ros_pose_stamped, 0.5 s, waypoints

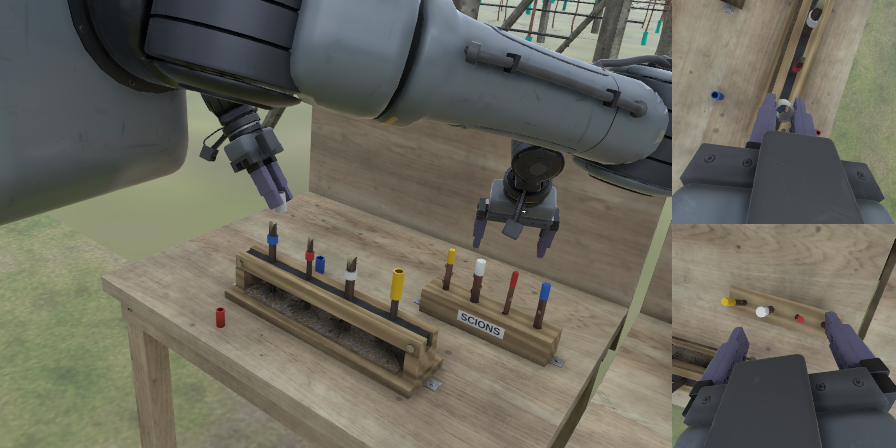R 655 -237 197, 38 18 -91, 42 -91 0, 94. L 482 128 217, 7 -58 -81, -99 -16 4, 21. Base. Camera -220 -513 627, 73 53 -43, 61 -79 6
right_pose: {position: {x: 0.6548, y: -0.2370, z: 0.1970}, orientation: {x: -0.954, y: -0.209, z: -0.210, w: 0.047}}
right_gripper: {position: 0.0940}
left_pose: {position: {x: 0.4817, y: 0.1284, z: 0.2172}, orientation: {x: 0.729, y: -0.612, z: 0.223, w: 0.211}}
left_gripper: {position: 0.0211}
base: {forward: 0.0000, left: 0.0000, turn_left: 0.000}

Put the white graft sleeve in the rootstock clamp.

right_pose: {position: {x: 0.6547, y: -0.2372, z: 0.1971}, orientation: {x: -0.954, y: -0.209, z: -0.210, w: 0.047}}
left_pose: {position: {x: 0.4715, y: -0.0094, z: 0.2135}, orientation: {x: 0.712, y: -0.597, z: 0.264, w: 0.258}}
left_gripper: {position: 0.0153}
